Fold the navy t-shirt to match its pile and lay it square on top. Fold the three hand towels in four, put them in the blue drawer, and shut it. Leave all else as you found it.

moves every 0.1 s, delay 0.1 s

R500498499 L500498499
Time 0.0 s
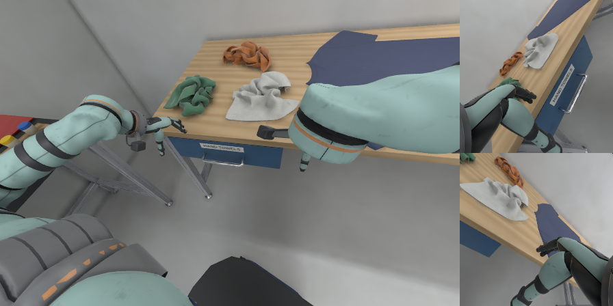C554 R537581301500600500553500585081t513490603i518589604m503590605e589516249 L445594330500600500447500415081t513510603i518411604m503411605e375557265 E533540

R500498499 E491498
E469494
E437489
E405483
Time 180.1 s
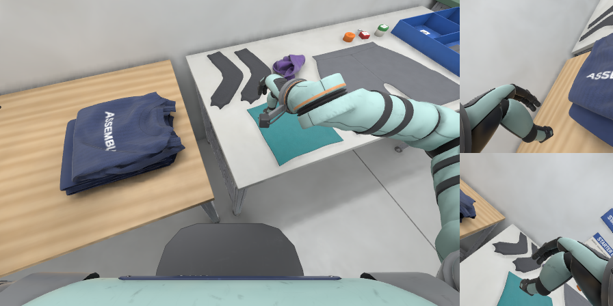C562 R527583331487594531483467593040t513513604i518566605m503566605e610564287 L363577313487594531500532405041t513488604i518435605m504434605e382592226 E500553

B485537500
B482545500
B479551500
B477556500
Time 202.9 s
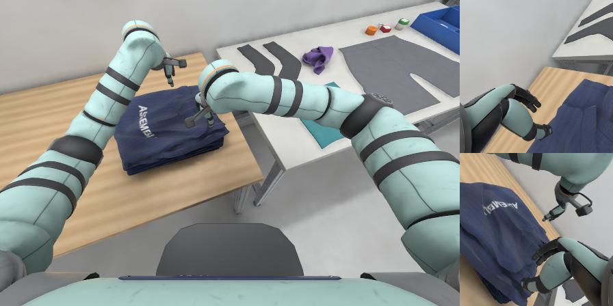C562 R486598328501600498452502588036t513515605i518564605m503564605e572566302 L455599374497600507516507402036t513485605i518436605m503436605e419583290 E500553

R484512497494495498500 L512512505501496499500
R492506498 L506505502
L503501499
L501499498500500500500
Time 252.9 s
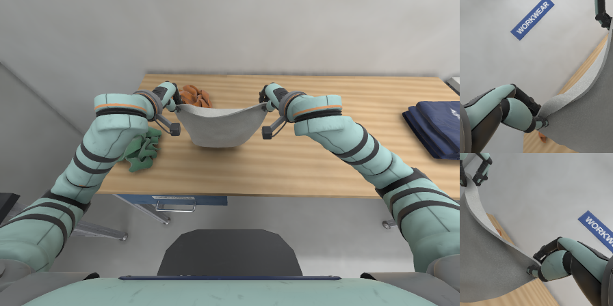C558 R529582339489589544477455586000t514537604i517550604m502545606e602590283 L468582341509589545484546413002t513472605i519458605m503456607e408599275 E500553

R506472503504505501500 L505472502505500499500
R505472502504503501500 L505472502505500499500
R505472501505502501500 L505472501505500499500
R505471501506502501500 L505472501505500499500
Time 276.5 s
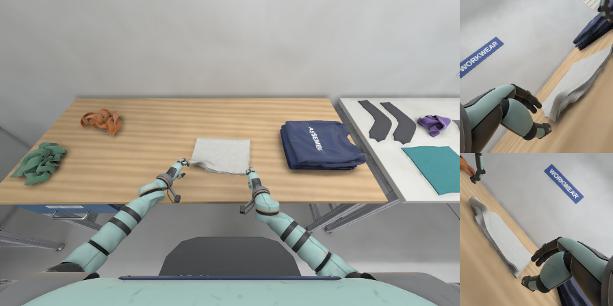C554 R527665334492586551485448584030t512518605i518561605m504561605e582625238 L453665345518586549469552420031t513482604i518439605m503439605e408617242 E500553

R511482496493494499500 L490482493494504502500
R509487498495496500500 L493487496496503501500
L496493498
R501497499 L499496499499501500500
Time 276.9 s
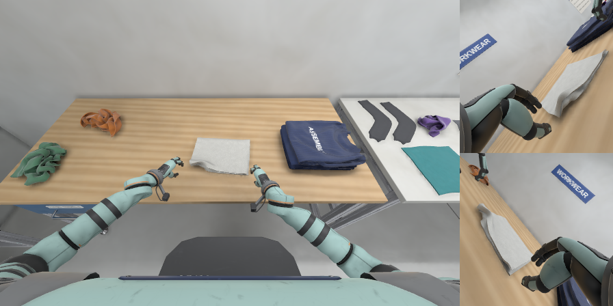C554 R531658332489590541476457587030t512518605i518561605m504561605e595620242 L449658341518590539463543418031t513482604i518439605m503439605e395607246 E500553

hold
hold
R503493500t500497500i500502500m500502500 L498494501500503501500t500503500i500497500m500497500
R506486500499501500500t500492500i500508500m500508500 L495489503499507502500t500508500i500492500m500492500
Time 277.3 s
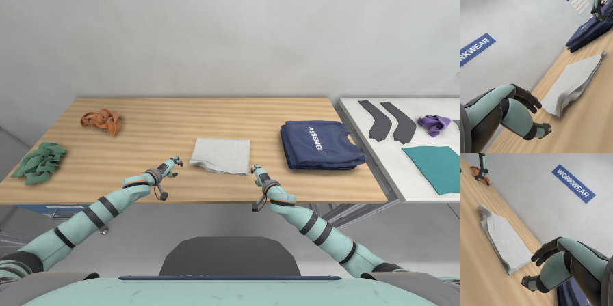C554 R531657332489590541476457587030t512518605i518561605m504561605e595620242 L448658341518591538462542418031t513482604i518439605m503439605e394606247 E500553

R509480500499501499500t500487500i500513500m500513500 L492485504497512502500t500514500i500486500m500487500
R510475500499501499500t500487500i500513500m500512500 L489482505496515503500m500488500
R511473500499502500500i500508500 L487481506496516503500t500508500
R511473500499502500500 L487481507496517503500
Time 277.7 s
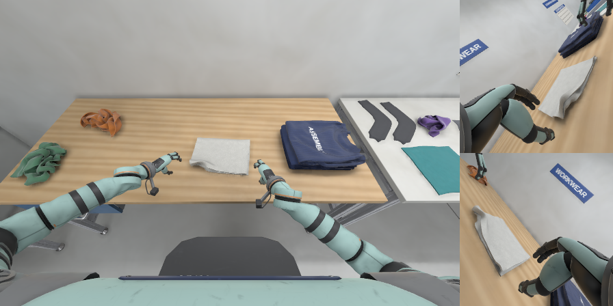C554 R534650332490591540477459588052t512507605i518572605m503572606e599618243 L445652343520592532448538424053t513493605i518427606m503427606e385590258 E500553

R512473499499501499500e512492507 L487481507496516503500
R512474499499501499500 L487482508496515503500
R513475499498501500500 L488482508496516503500
R513475499498501500500 L489483508496517504500
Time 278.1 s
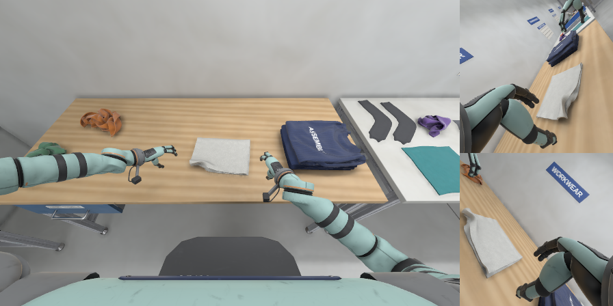C554 R539638332491592538479461589060t512503605i518575605m503575605e604615245 L440645346523595523430532437060t513497605i518425605m503424605e383563277 E500553

R513476499499502500500 L491485508496517504500
R512477500 L493486508497517504500
R512477500499501500500 L494486509498516505500
R513477499 L494487510498516506500
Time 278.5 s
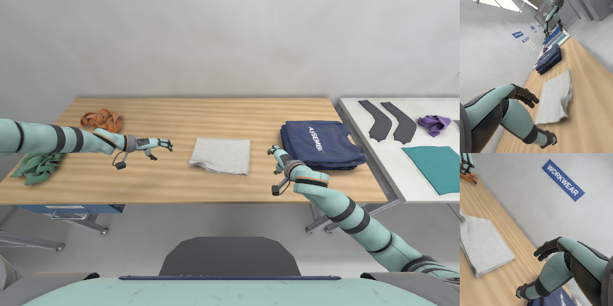C554 R545628332492593537480462591060t512503605i518575605m503575605e608612246 L435639349523597513414526455060t513497605i518425605m503424605e391549289 E500553

R514478499499501499500e512489506 L494488510498516505500
R514478499e512488507 L495488510499516505500
R513479499499501500500e511489506 L496489510499516505500e516505513
R514479499 L496490511499516505500e516510512
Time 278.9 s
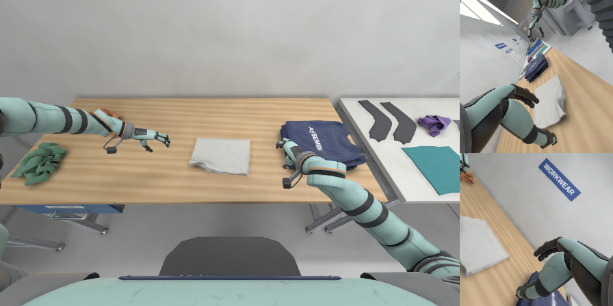C554 R550619331493593535481464591060t512503605i518575605m503575605e613608249 L432635354518598506404519477060t513497605i518425605m503424605e399546296 E500553

R514479499499501500500 L496491511499516505500e520512514
R513481500 L497492511499515505500e523514515
R511484500500501500500 L498493510499512504500e521515511
R508489499 L499495506499509503500e516515508
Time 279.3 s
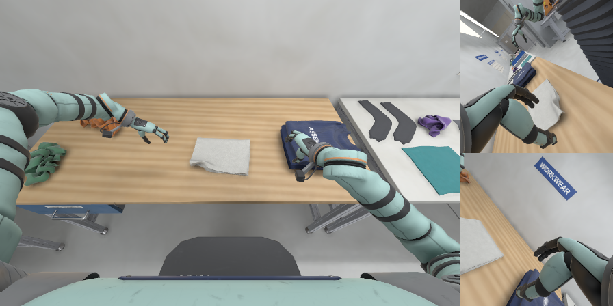C554 R556610332493594534482465592060t512503605i518575605m503575605e618602251 L430631359511599501401511501060t513497605i518425605m503424605e407551302 E500553

R504493499 L500497502
hold
R500498498 L500499499501500500500
R500499498
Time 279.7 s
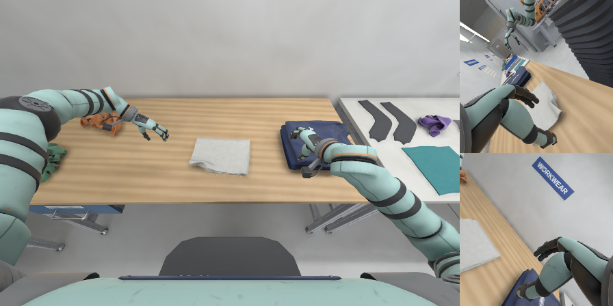C554 R558607332493594534483465592060t512503605i518575605m503575605e619600251 L429630361509600499401509509060t513497605i518425605m503424605e411554303 E500553

B501499500
B505492500
B513481501
B521469502
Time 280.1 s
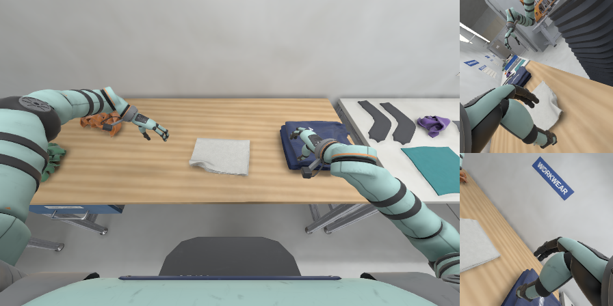C554 R559607332494594534483465592060t512503605i518575605m503575605e621600252 L430630362509600500401509509060t513497605i518425605m503424605e413555304 E500553

B527460502
B529457502
R504501503499500500500 B527460502
B522468501
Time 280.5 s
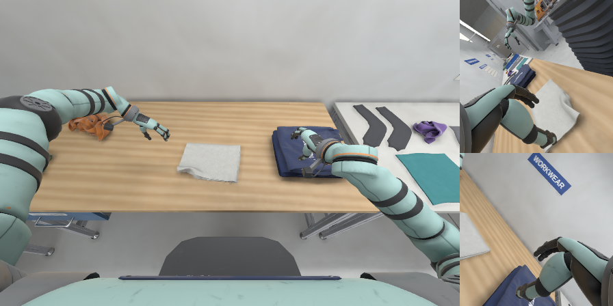C554 R559608332494594534483465592060t512503605i518575605m503575605e620600250 L430630362509600499401509509060t513497605i518425605m503424605e411554304 E500553

B514480501
R490494492 B505492501
hold
hold
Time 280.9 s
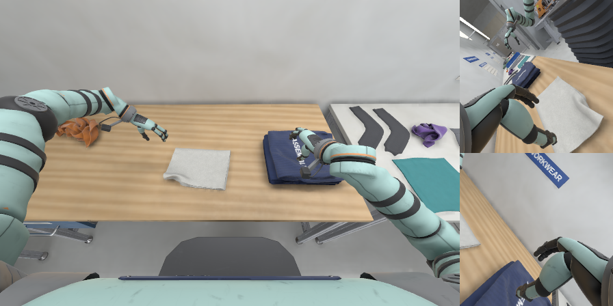C554 R557608330494594533483466593060t512503605i518575605m503575605e616601249 L427630360508600499401508509060t513497605i518425605m503424605e407554301 E500553

hold
hold
L505499502
hold
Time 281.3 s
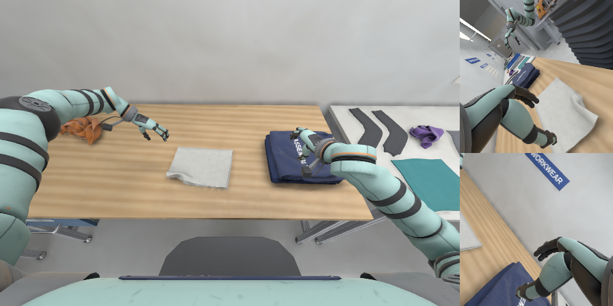C554 R559607332494594534483466592060t512503605i518575605m503575605e620600252 L430630362509600500401509509060t513497605i518425605m503424605e412555304 E500553

hold
hold
hold
R499499499 L500499498
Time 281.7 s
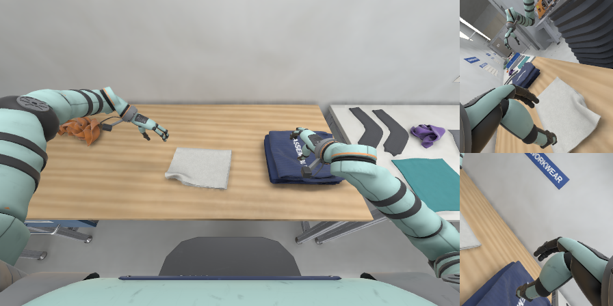C554 R558608331494594533483466592060t512503605i518575605m503575605e619600251 L429630361509600499401509509060t513497605i518425605m503424605e410554303 E500553

R501504500e498507501 L501504499e499509500
R502512500e497517500 L501511500e496517499
R501519500e497525501 L501518500e494524499
R499522499e496528500 L500522499e494527499
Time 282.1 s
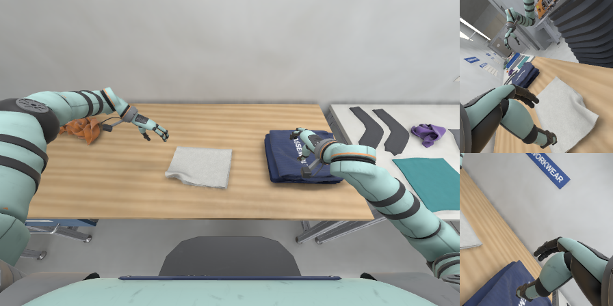C554 R559608331494594533483466593060t512503605i518575605m503575605e619601250 L429631361509600499401509509060t513497605i518425605m503424605e410555303 E500553

R499524499500500500500e496527498 L499525498e496528500
R500521499e497524499 L500522499500500500500e497525500
R500519498e498523501 L500518499e495521501
R500519499e499524502 L500518498e494521500
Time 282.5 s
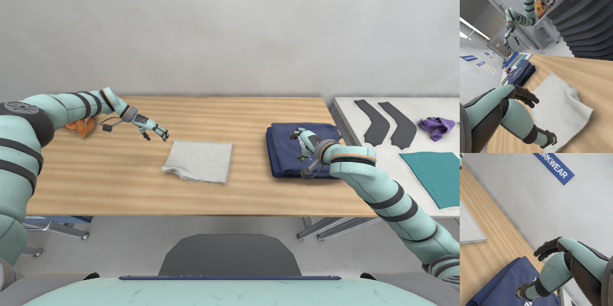C555 R559609329494594533483466593060t512503605i518575605m503575605e618603247 L430632359509600499401509509060t513497605i518425605m503424605e408557300 E500553

R501518499e499523502 L501518499e494521500
R500518499e499523502 L501518499e494521501
R500519499e498523502 L500518499e494521500
R500518499e498523502 L500517498e493521500
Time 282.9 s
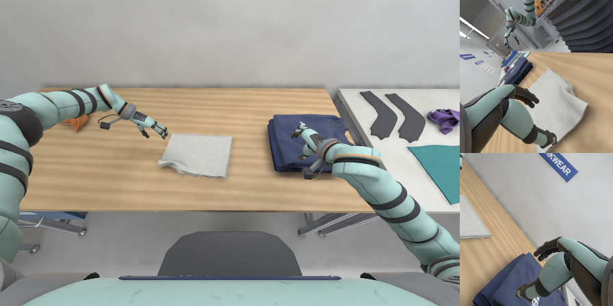C556 R558608326494594533483466593060t512503605i518575605m503575605e617603245 L429631356508600499401508509060t513497605i518425605m503424605e404556297 E500553

R500516499e498523503 L500516498e492520500
R500512499e499522505 L500512499e491518500
R501506499e499517506 L500505499e492513499
Le497506500
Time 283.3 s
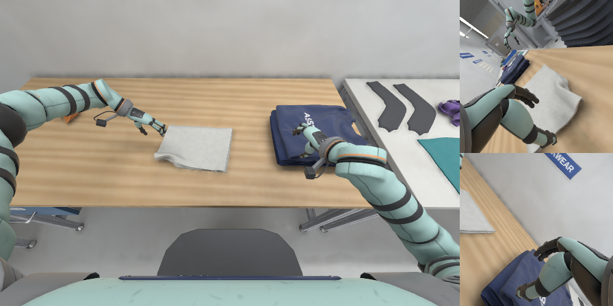C558 R559606323494594533483466593060t512503605i518575605m503575605e616604242 L429629352508600499401508509060t513497605i518425605m503424605e400554293 E500553

R500498498
hold
hold
hold
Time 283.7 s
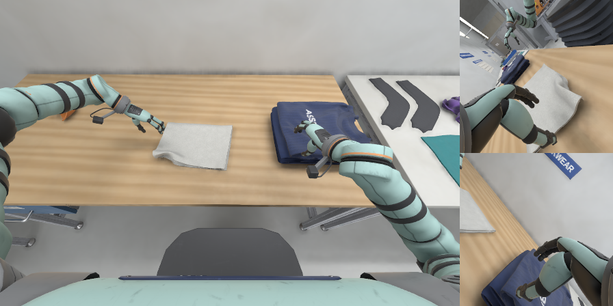C558 R559604321494594533483466593060t512503605i518575605m503575605e616604242 L429627351509600499401509509060t513497605i518425605m503424605e399553292 E500553

L503504500
L505510501
L507515502501500499500
L509519503
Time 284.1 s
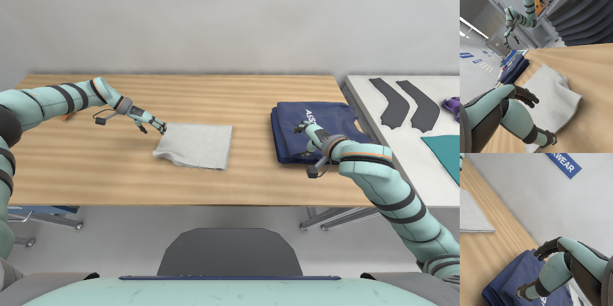C558 R559605322494594533483466593060t512503605i518575605m503575605e616604242 L430630352509600499401509509060t513497605i518425605m503424605e400555293 E500553

L510521503500501499500
L510521503
L509517502
L506511501
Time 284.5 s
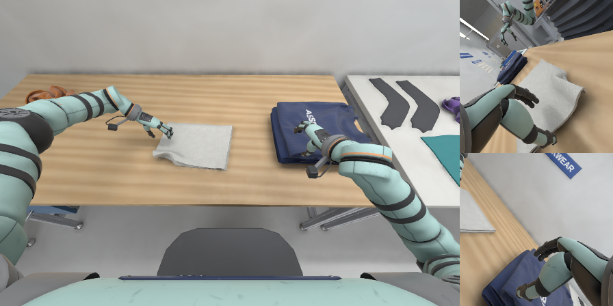C558 R559605322494594533483466593060t512503605i518575605m503575605e616604242 L434639354510599499401511510060t513497605i518425605m503424605e407563296 E500553

L503504500
hold
hold
L500499499
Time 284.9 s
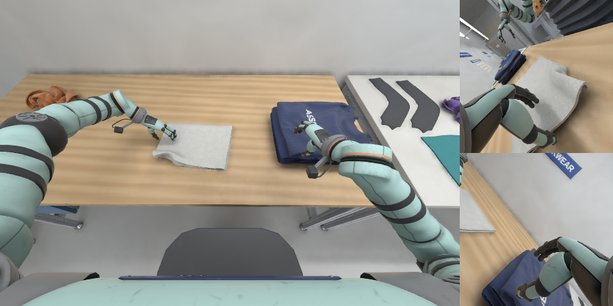C558 R559605322494594533483466593060t512503605i518575605m503575605e616604242 L436642354510599499401510510060t513497605i518425605m503424605e409566296 E500553

hold
hold
L500501498
L500504498
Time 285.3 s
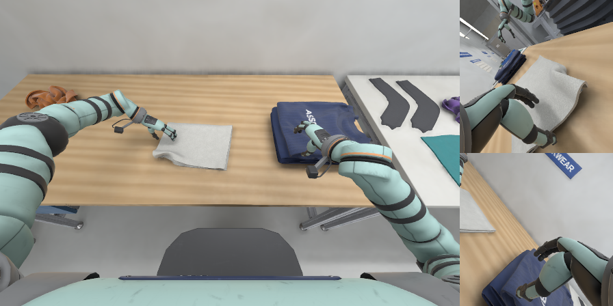C558 R559605322494594533483466593060t512503605i518575605m503575605e616604242 L436643354510599499401510510060t513497605i518425605m503424605e410566296 E500553

L500505499
L500505499
hold
hold
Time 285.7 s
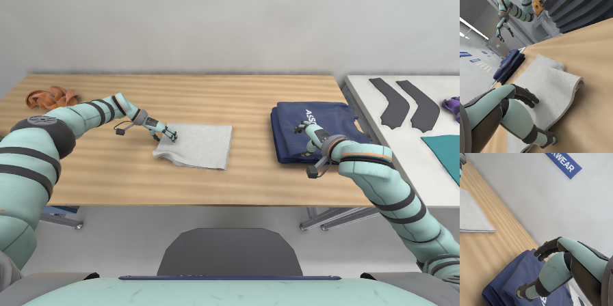C558 R559605322494594533483466593060t512503605i518575605m503575605e616604242 L436645354510599499401510510060t513497605i518425605m503424605e411569297 E500553

hold
Lt500495500i500505500m500505500
hold
Lt500495500m500505500
Lt500496500i500505500m500505500
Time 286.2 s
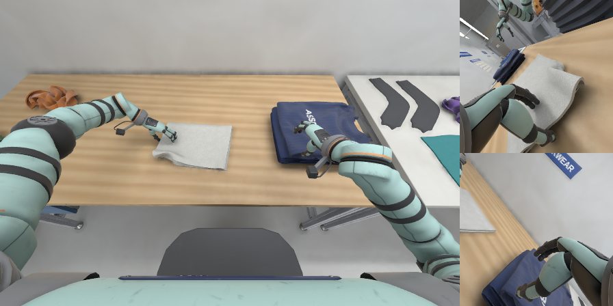C558 R559605322494594533483466593060t512503605i518575605m503575605e616604242 L436645354510599499401510510053t513493605i518429605m503428605e411569297 E500553

Lt500496500i500505500m500505500
Lt500496500i500505500m500505500
Lt500496500i500505500m500505500
Lt500496500i500505500m500505500
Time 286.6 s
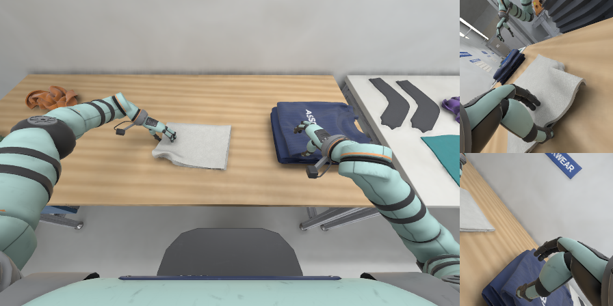C558 R559605322494594533483466593060t512503605i518575605m503575605e616604242 L436645354510599499401510510044t513489605i518433605m503432606e411569297 E500553

Lt500496500i500505500m500506500
Lt500496500i500506500m500506500
Lt500496500i500506500m500506500
Lt500496500i500506500m500506500
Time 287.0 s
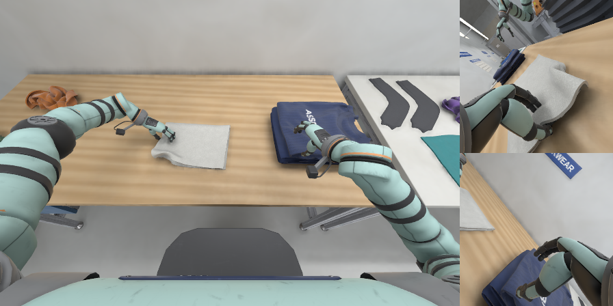C558 R559605322494594533483466593060t512503605i518575605m503575605e616604242 L436645354510599499401510510035t513485605i518438606m503437606e411569297 E500553

Lt500496500i500506500m500506500
Lt500495500i500507500m500506500
Lt500495500i500507500m500507500
Lt500495500i500507499m500507499
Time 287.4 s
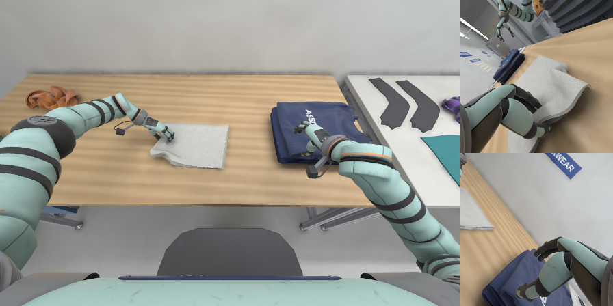C558 R559605322494594533483466593060t512503605i518575605m503575605e616604242 L436645354510599499401510510024t513481605i518444606m503443606e411569297 E500553

Lt500495500i500508499m500507499
Lt500495499i500507499m500507499
Lt499494500i500506500m500506500
Lt499494500i500506500m500506500
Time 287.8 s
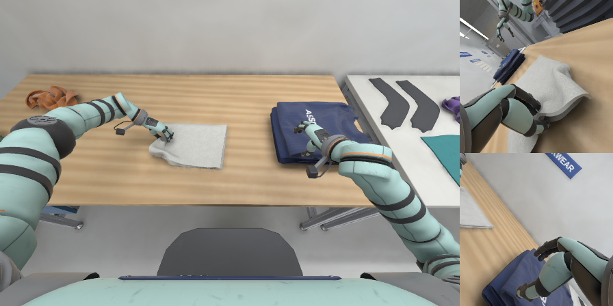C558 R559605322494594533483466593060t512503605i518575605m503575605e616604242 L436645354510599499401510510014t513477605i518451606m503450606e411569297 E500553

Li499507500m500506500
Lt500492499i499508498m500507499
Lt500496499i500509498m501508499
Lt500490498i500506498m501504498
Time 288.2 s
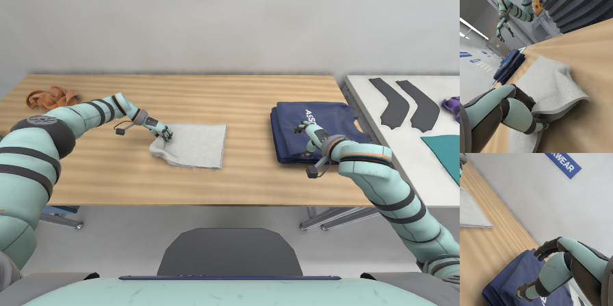C558 R558605322494594533483466593060t512503605i518575605m503575605e616604242 L436645354510599499401510510007t513476606i518457606m503455606e411569297 E500553

Lt501485496i499507497m501504497
Lt501483495i498508496m500504497
Li499509497
hold
hold
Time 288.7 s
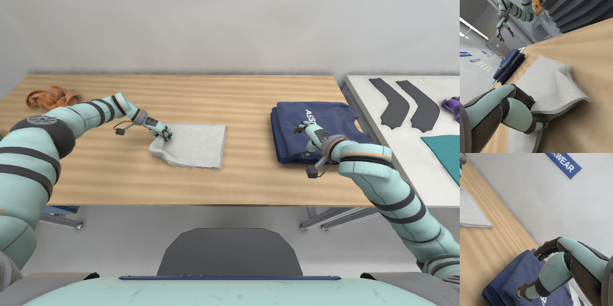C558 R559605322494594533483466593060t512503605i518575605m503575605e616604242 L436645354510599499401510510005t513474605i518456606m503456606e411569297 E500553

hold
hold
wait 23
L501496498500500501500t501481494i497510495m501506497
L502491498500500503500i497511496
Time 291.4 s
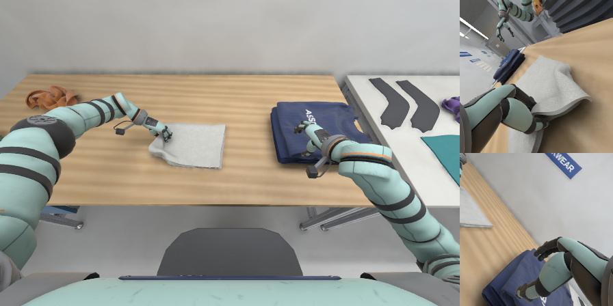C558 R559605322494594533483466593060t512503605i518575605m503575605e616604242 L436645354510599499401510510005t513474605i519458606m503456605e411569297 E500553

L504486498501500506500t501480494
L505482498501499508500i500512495
L508480498501499509500
L510481498501499509500
